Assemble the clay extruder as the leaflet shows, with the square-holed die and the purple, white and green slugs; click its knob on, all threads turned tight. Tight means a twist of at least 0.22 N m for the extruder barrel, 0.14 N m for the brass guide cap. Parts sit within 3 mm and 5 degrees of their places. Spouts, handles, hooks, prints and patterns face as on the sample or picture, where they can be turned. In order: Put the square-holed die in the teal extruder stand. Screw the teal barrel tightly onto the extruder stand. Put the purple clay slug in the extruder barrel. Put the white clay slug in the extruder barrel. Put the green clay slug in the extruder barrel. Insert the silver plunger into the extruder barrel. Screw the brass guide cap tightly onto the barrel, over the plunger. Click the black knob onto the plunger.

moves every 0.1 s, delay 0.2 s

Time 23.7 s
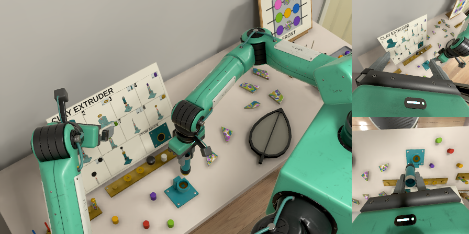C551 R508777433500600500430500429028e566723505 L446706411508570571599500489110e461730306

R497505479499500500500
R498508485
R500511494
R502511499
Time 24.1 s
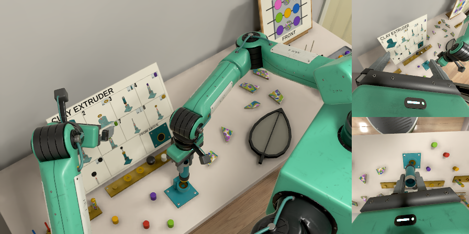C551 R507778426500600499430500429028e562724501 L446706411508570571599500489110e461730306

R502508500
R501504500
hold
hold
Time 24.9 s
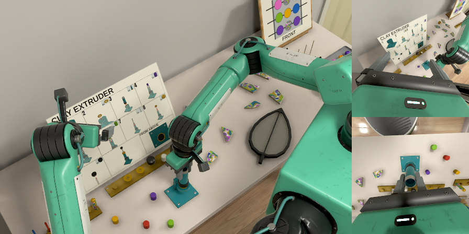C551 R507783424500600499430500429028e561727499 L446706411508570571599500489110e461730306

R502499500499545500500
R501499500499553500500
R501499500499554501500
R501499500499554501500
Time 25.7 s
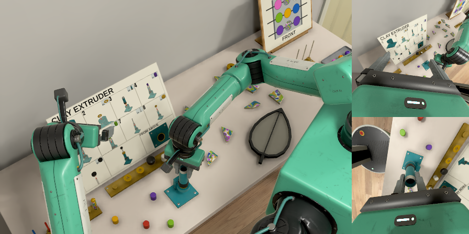C551 R507783424500600500409500540028e564737497 L446706411508570571599500489110e461730306

R501499500499554500500e502505498
R501499500499554500500e500500500
R501499500499555500500e500500500
R501499500499555500500e500499501
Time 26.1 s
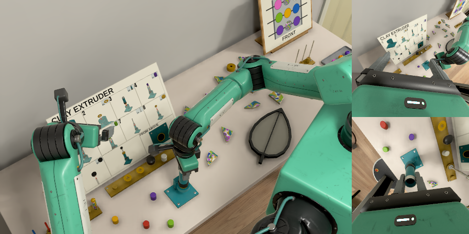C551 R507783424500600500477500597028e565742495 L446706411508570571599500489110e461730306

R501499501499554500500e500500500
R501499501499554500500e500499501
R501499501499554500500e501501500
R501499501499555500500e500499501
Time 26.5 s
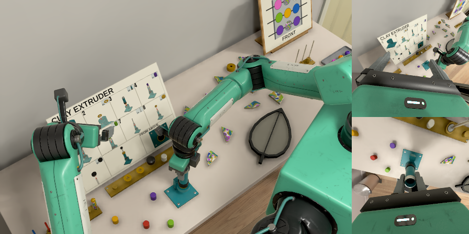C551 R507783424500600500555499584028e565742495 L446706411508570571599500489110e461730306

R501499501499555500500e500500500
R501499501499554500500
R501499501499551500500
R501499501499532501500
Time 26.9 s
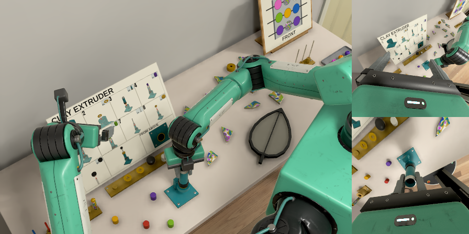C551 R507784424501600500599499517028e565742495 L446706411508570571599500489110e461730306

R501499501499511501500
hold
hold
R501500501500495500511
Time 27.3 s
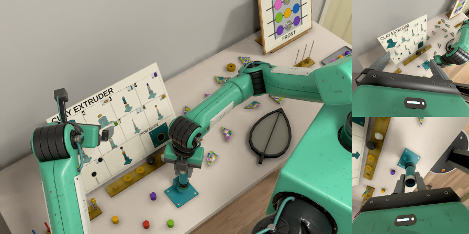C551 R507784424501600500598499478028e567746493 L446706411508570571599500489110e461730306

R501500501500488500500
R502499500500471501500
R502499500500454501500
R502499500500446500500
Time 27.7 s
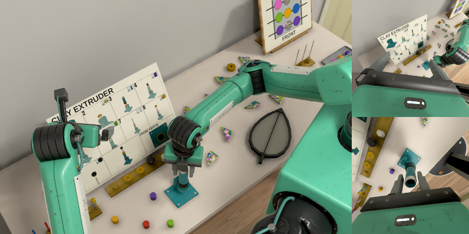C551 R506784424501600500600499491039e566745493 L446706411508570571599500489110e461730306

R501499500500445500500
R501499500500445500500
R501499500500444501500
R502499500500445501500
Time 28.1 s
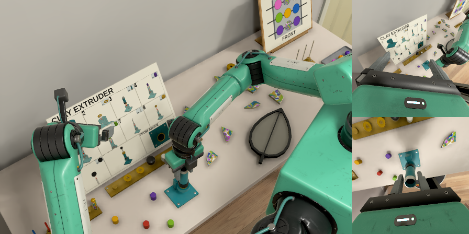C551 R506784424500600500575500566039e564738496 L446706411508570571599500489110e461730306

R502499501500445500500
R501499500501445500500
R501499500500445501500
R502499500500445500500
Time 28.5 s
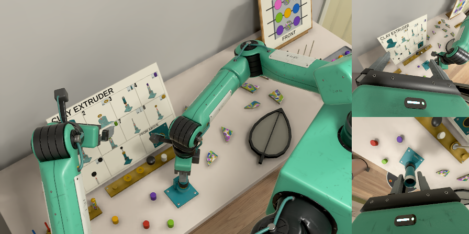C551 R507784424500600500502500600039e562730499 L446706411508570571599500489110e461730306

R501499501500445500500
R501499500500445501500
R501499500500445501500
R502499500500445500500
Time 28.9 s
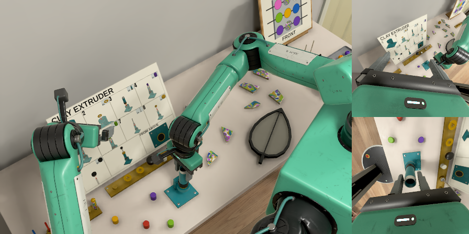C551 R506784424500600500427500568039e560723500 L446706411508570571599500489110e461730306

R501499500500445500500
R501499500501445501500
R501499500501445501500
R502499500500445500500
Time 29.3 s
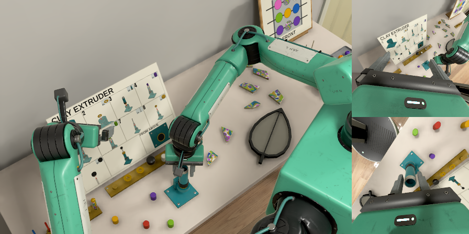C551 R506784424500600499400500492039e559717501 L446706411508570571599500489110e461730306

R502499500500445500500
R502499500500445500500
R501499500500445500500
R501499500501445500500
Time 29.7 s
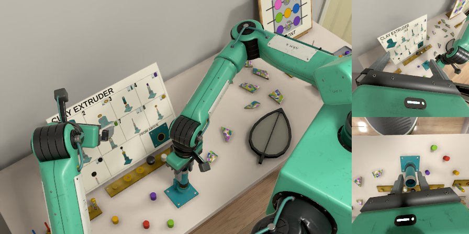C551 R507784424500600499439499421039e557712501 L446706411508570571599500489110e461730306

R501499500501445501500
R502499500500444501500
R502499500500448500500
R501499501500468500500
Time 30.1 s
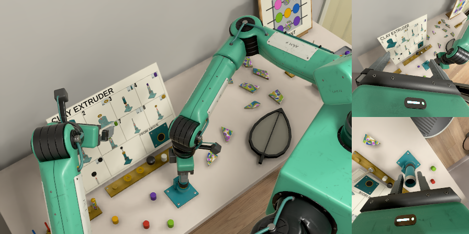C551 R507784424500600499517499401039e556708500 L446706411508570571599500489110e461730306

R501499500500490500461
R502499500500505500500
R502499500500516500500
R501499500500533500500
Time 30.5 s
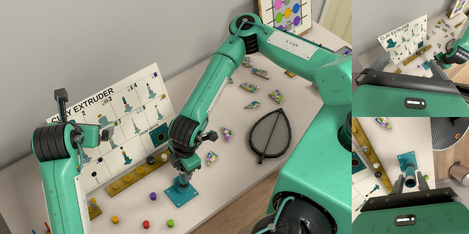C551 R507784424501600499552499415029e556706500 L446706411508570571599500489110e461730306

R501499500500548500500
R501499500500554500500
R501499500499555500500
R501500500499555500500
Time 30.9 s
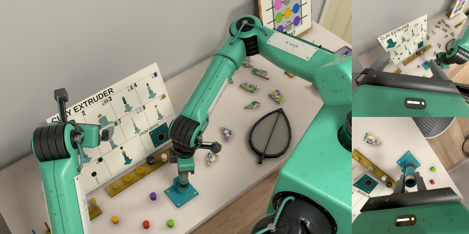C551 R507784424500600500500500400028e556708500 L446706411508570571599500489110e461730306

R501499500499555500500
R501499500499555500500
R501499500499555500500e503508501
R501499500499556500500
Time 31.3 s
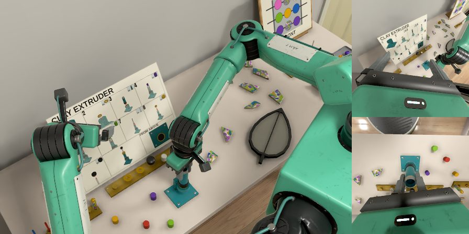C551 R507784424500600500426500433028e557712500 L446706411508570571599500489110e461730306

R501499500499556501500
R501499500498555501500
R501499500498555501500
R501499500499555501500
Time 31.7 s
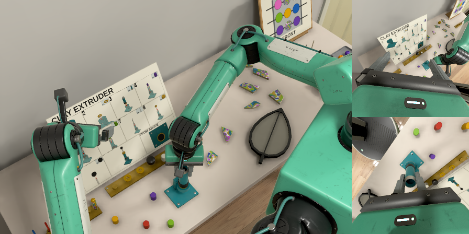C551 R507784424500600501400500500028e558716500 L446706411508570571599500489110e461730306

R501499501499555501500
R502499501499556501500
R502499500500556500500
R502499500500555500500
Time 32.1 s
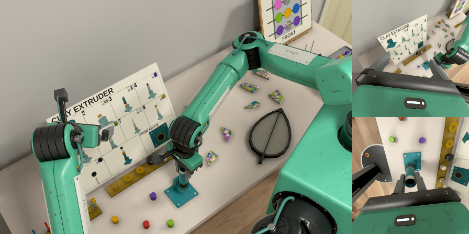C551 R506784424500600500440500580028e560723500 L446706411508570571599500489110e461730306

R502499500499555500500
R502499500499555500500
R502499500499555500500
R502499500499555500500
